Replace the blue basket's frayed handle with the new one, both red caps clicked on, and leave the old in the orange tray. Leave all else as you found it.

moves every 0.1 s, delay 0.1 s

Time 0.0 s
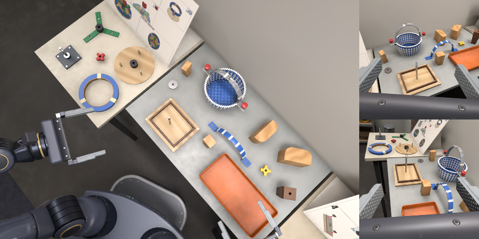C578 R540685224459530586586481547110e497651137 L444674278589533532530510405110e347668197

hold
R500498500 L500498500
R500493500e500494500 L500493500e500494500
R500487500e500486500 L500487500e500486500
R500481500e500480500 L500481500e500480500
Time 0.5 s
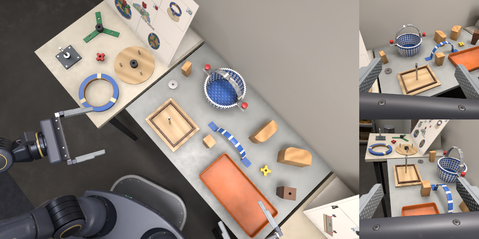C578 R540683224459530586586481547110e497651137 L444672278589532532530510405110e347667197

R500477500e500479500 L500477500e500479500
R500474500e499480499 L500474499e501479500
R500476499e499480499 L500476499e501479500
R500479499e500480500 L500479500e500479500
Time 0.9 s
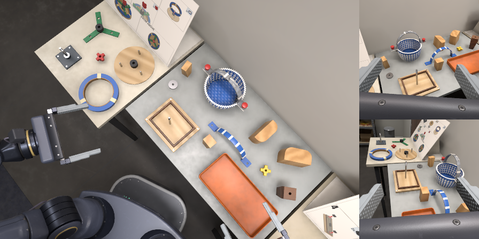C578 R540672224460530586586481547110e497642137 L444661278589533532530510405110e348658197

R500480500e500479500 L500480501e500479500
R500479500e500479500 L500479500e500479500
R500479500e500479500 L500479500e500479500
R500479500e500479500 L500479500e500480500
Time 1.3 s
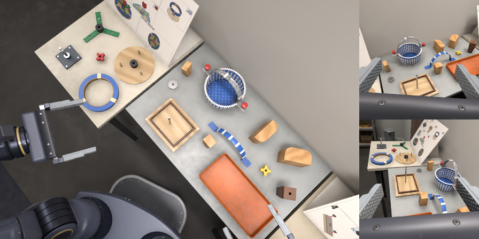C578 R540664224460530586586481547110e496633137 L444652278589533532530510405110e348649197

R500479500e500479500 L500479500e500480500
R500479500e500479500 L500479500e500480500
R500479500e500479500 L500479500e500479500
R500479500e500479500 L500479500e500479500
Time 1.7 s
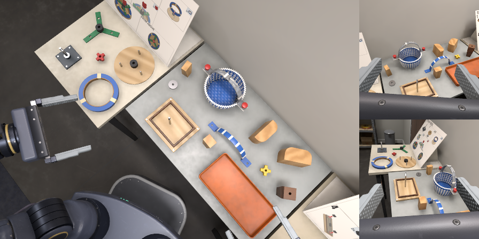C578 R540655224460530586586481547110e496624137 L444643278589533532530510405110e348640197

R500480500e500479500 L500480500e500480500
R500482500e500479500 L500482500e499480500
R500487500e501480501 L499487500e498482500
R500493500e501487501 L499492499e499489499
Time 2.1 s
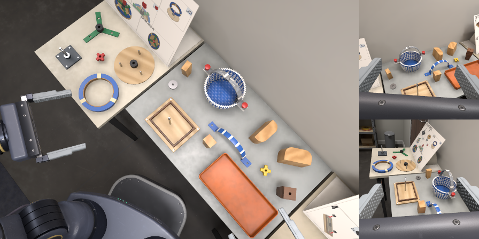C578 R540646224460530586586481547110e497615137 L444635278589533532530510405110e348631197

R500498500 L500498499
hold
hold
hold
hold
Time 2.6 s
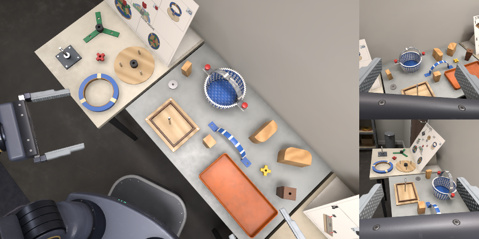C578 R540646224459530586586481547110e497612137 L444634278589533532530510405110e347628197

B502502495
B508507483
B515514467
B522521453
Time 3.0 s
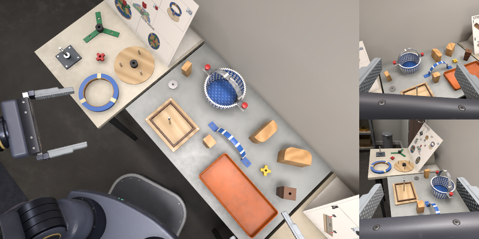C578 R541645223462530588588481544110e495612138 L447634280590532529527510404110e347628200

B527525441
B530527435
B533529430
B531527434
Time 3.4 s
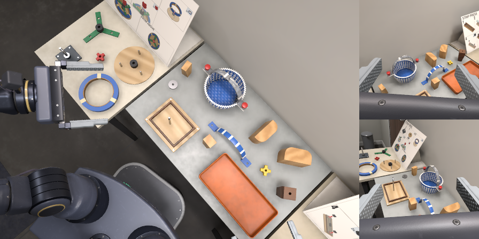C578 R543645221479530593594481528110e484612144 L461634294594533512509510401110e348628231

B528525439
B523521449
B516515465
B509509480
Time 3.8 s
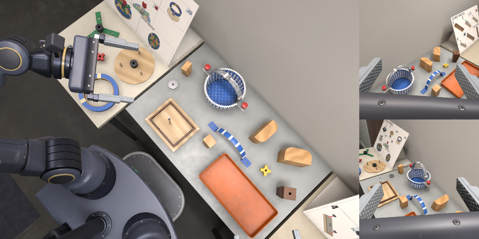C578 R545645218495530595597481511110e473612153 L476635304594533496492509401110e355628262

hold
hold
hold
hold
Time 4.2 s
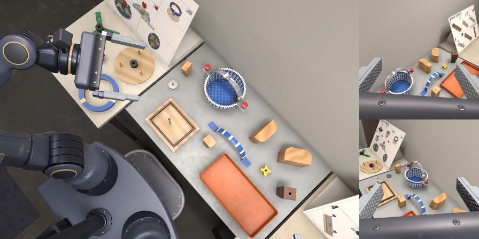C578 R545645217497530595598481509110e471612155 L478634304594533494490510401110e357628268

hold
R501503505499500500500 L502503501500501501500
R501507511497500500491 L506507502501502502493
R503514521495499500500 L512513505501504504500
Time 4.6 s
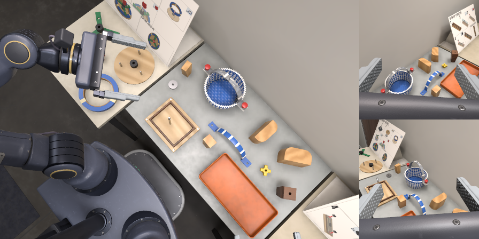C578 R545646219497531595598481509110e471612155 L479635305594534493489510401110e357628268

R504520530493499501481 L516520508502505505484
R506526538491500501500 L521527510503507507500
R506529543490500501472 L525531511503508509481
R506530545490499500500 L527533512503509510500
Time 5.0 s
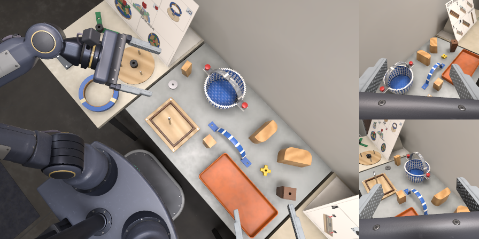C578 R547656233495541591598483513110e477611156 L486645308590542486480512403087e365622275

R506530544489499500462 L527535513504509509492
R506529543490500501500 L526534513504509509500
R506529544490500501470 L526534513503509509491
R506529544489499500500 L527534513503509510500
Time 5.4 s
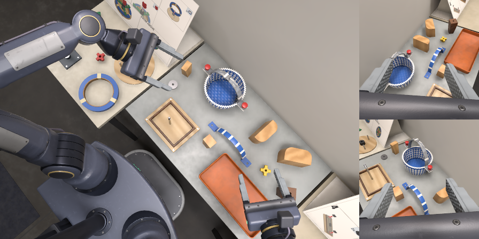C578 R550669252493555583598487516072e491610160 L498660314580555477464512407071e386613282

R506529543489499500489 L526533513504509509492
R506529543490500500500 L525533512504509509500
R506529544490500501491 L525534512503509509492
R505529545490500501500 L526534513503509510500
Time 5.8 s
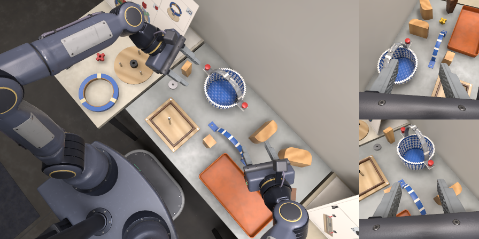C578 R553682271492568573598490520047e509611170 L510675320567567469450511414054e413609286

R506528543490500500493 L525532513504509509495
R505529543489499500500 L526530514504509509500
R505529543489499500500 L528527515504509509500
R505530543490500500500 L530524516504509509500
